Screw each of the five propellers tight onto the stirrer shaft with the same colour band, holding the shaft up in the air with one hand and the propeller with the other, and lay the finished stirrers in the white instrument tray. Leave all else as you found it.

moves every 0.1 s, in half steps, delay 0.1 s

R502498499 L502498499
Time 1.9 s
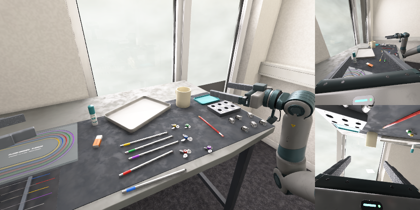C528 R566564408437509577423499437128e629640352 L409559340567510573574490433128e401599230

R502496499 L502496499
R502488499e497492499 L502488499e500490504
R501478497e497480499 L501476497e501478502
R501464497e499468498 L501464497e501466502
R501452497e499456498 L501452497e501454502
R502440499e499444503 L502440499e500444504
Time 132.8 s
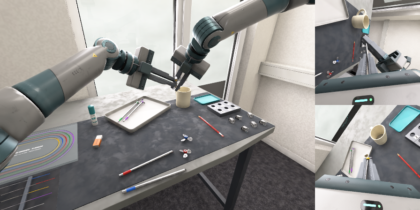C528 R517563409471582549579550464011e615476381 L515550390579547538530415543007e431536287

R501496497
R499496494501502502540
R499496494501502502540
R499496494500500500540 L500496496
R500496496500500500515
R500496496498498501500 L500496496
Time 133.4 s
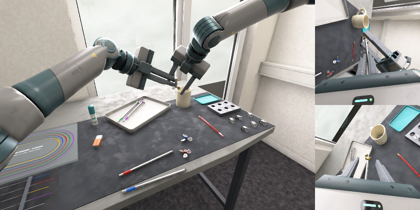C528 R517562408471582549579550464066e615476381 L515550390580547538530415543007e431536287

R501488490488492507500 L497498490501500502500
R505480484477484517500 L492500486505502504500
R505472479464478534500 L487502480512506509500
R505468477458476548500 L484504475518512515500
R504466482459480559500 L482506471526516522500
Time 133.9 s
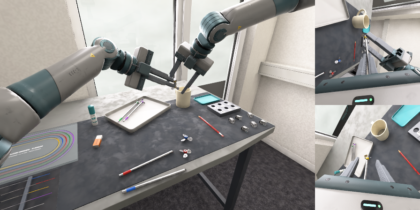C528 R517560406459584536577553463066e624477380 L514550388579549538534415540007e430535286

R505468488468484561500 L481506474531518527500
R506472490477486561500 L482506476534520529500
R507476492482488558500 L483506477534522529500
R510480492487486555500 L481506478535522531500
R510482492490486551500 L482504480534522529500
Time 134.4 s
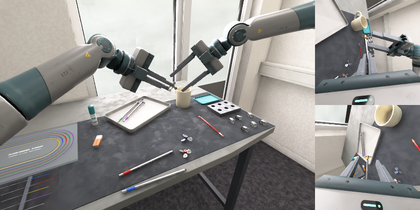C528 R518555404426566513557571458066e647491374 L510552384574555539553417516007e426534282

R510486492493484550500 L485504481534522529500
R509488491496482546500 L485504481534520529500
R507488492496480543500e527596483 L485504481533520527500
R506488490498476542500e516588487 L485502481533520527500
R505488488502474540500 L486502483534520529500
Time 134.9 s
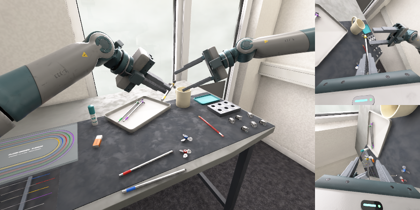C528 R520553403409541500538583460066e658508370 L507554381568560542569428490007e423533279

R502488487503472539500 L485502481536520528500
R498488485505468538500 L483504482537522530500
R498488483508466535500e471580505 L483504482537522530500
R497490481510466531500e463580507 L483504482535522531500
R496490480511466528500e454572512 L483502482534522529500
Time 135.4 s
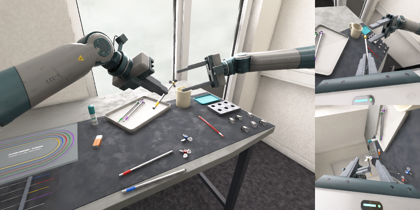C528 R520552401404518481524592468066e657523368 L504555378562562548578449464007e419532275

R495492475513464523500e448568513 L485502481534522529500
R493492474515464519500e441560517 L485502481536520528500
R487494468518460513500e427558522 L484502479537520530500
R483496466520454507500e410552527 L483502477537520530500
R478498460517446498500e387534540 L482502476533520527500
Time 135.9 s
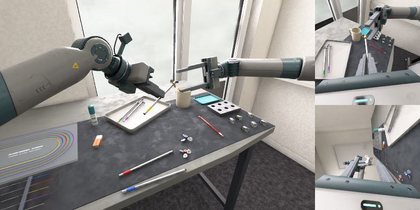C528 R519551396409508459517597482066e648535371 L501556375557562554579477444007e416532270

R471500456513438486500 L481502474526516522500
R469504456506442478500 L482504476518512515500
R465506458504452477500 L487502480512508509500
R474506466501468481500 L491500484
hold
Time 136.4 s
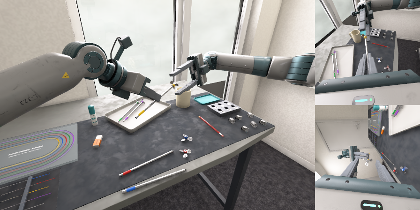C528 R513552389431518430529596497066e626538378 L498557371554560558575496434007e412533265

L499498494
hold
hold
hold
hold
R499496498502500499463
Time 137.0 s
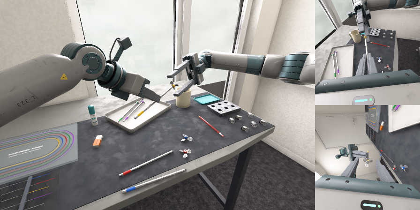C528 R512552387435521427532595498066e620537380 L498557370554560558575497434007e412533264

hold
hold
R500498496500500500500
R500498496499500498500
R500498496478506476500
